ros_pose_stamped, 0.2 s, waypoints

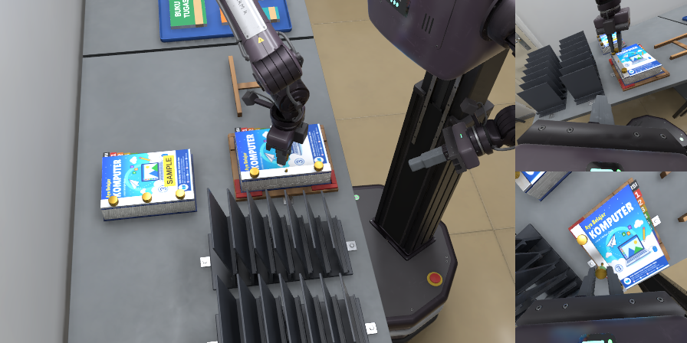R 335 -88 127, 0 0 -100, -85 -52 0, 20. L 154 126 187, 75 -43 -51, -63 -69 -35, 0. Base. Camera 878 563 1252, -34 -47 -82, -81 58 0
right_pose: {position: {x: 0.3350, y: -0.0882, z: 0.1267}, orientation: {x: -0.873, y: 0.488, z: -0.001, w: 0.000}}
right_gripper: {position: 0.0205}
left_pose: {position: {x: 0.1541, y: 0.1263, z: 0.1873}, orientation: {x: 0.772, y: -0.395, z: 0.497, w: 0.024}}
left_gripper: {position: 0.0000}
base: {forward: 0.0000, left: 0.0000, turn_left: 0.000}

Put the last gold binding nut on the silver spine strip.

right_pose: {position: {x: 0.3310, y: -0.0816, z: 0.1237}, orientation: {x: -0.881, y: 0.473, z: -0.001, w: -0.001}}
right_gripper: {position: 0.0000}
left_pose: {position: {x: 0.1541, y: 0.1265, z: 0.1873}, orientation: {x: 0.773, y: -0.395, z: 0.497, w: 0.025}}
base: {forward: 0.0001, left: 0.0000, turn_left: 0.000}
